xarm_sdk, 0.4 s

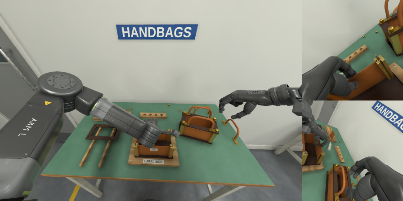R 418 -312 1101, 13 12 -98, 70 69 18, 31, tips 15 23 125, 24 70 126, 6 69 125, -10 40 66, -21 39 59. L 441 1 913, 16 -1 -99, -99 0 -16, 0, tips 15 -39 124, 23 -54 126, 6 -54 125, -10 -43 56, -22 -41 51. Base. Camera 95 1 1407, 79 4 -61, 4 -100 0
right.set_servo_cartesian([418.0, -312.3, 1101.4, 169.8, 0.0, 134.9])
right.set_gripper_position(278)
right.move_thumb(14.6, 23.3, 124.7)
right.move_index(24.0, 69.9, 125.6)
right.move_middle(5.8, 69.5, 125.0)
right.move_ring(-10.2, 40.1, 66.1)
right.move_little(-21.2, 39.5, 59.0)
left.set_servo_cartesian([440.9, 1.3, 913.1, -171.0, -0.8, -89.9])
left.set_gripper_position(0)
left.move_thumb(14.7, -38.9, 123.9)
left.move_index(23.3, -53.8, 125.7)
left.move_middle(6.1, -53.7, 125.5)
left.move_ring(-10.1, -43.3, 55.8)
left.move_little(-21.8, -41.5, 51.2)
base.move(0.0, 0.0, 0.0)

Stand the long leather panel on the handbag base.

right.set_servo_cartesian([418.3, -312.1, 1101.7, 169.8, 0.1, 134.9])
right.move_thumb(14.6, 23.4, 124.7)
right.move_index(23.3, 70.3, 125.6)
right.move_middle(5.8, 69.5, 124.9)
right.move_little(-20.9, 39.5, 59.1)
left.set_servo_cartesian([440.8, 1.5, 912.6, -171.1, -0.8, -89.9])
left.set_gripper_position(130)
left.move_thumb(15.1, -30.1, 123.9)
left.move_index(23.4, -63.6, 125.3)
left.move_middle(6.2, -62.3, 125.0)
left.move_ring(-10.1, -42.3, 57.3)
left.move_little(-21.8, -40.5, 53.7)
base.move(-0.1, 0.1, 0.0)
